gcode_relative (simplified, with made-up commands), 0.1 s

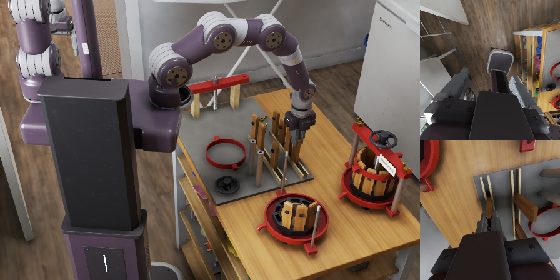R 255 -594 124, 1 -1 -100, -43 90 -1, 11. L 346 225 386, 0 0 -100, 0 -100 0, 94. Base. Camera -1302 -405 1408, 77 6 -64, 8 -100 1

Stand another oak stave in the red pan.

T1 G91 G1 X0.2 Y0.1 Z3.6 A0.0 B0.0 C0.0 S0.0
